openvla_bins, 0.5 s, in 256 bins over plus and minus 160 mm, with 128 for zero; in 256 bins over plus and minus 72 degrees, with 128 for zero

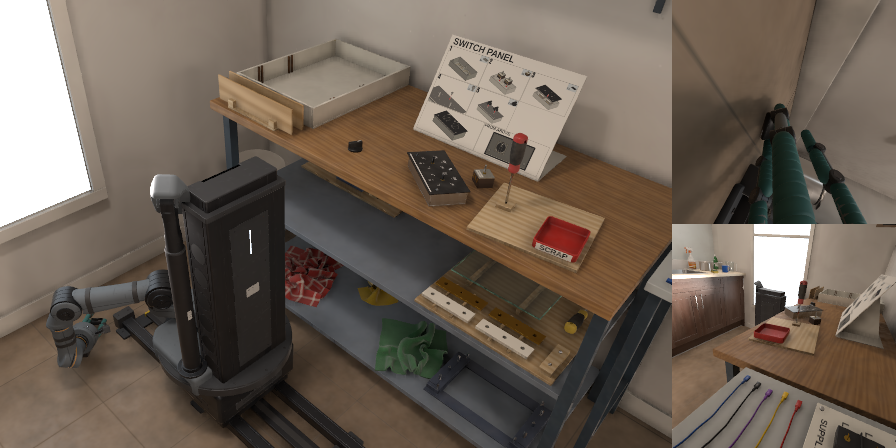R -915 357 2300, -9 -28 96, -86 -46 -22, 51. Base. Camera 1745, 5 -80 -60

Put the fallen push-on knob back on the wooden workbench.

129 122 123 126 128 127 84 128 128 128
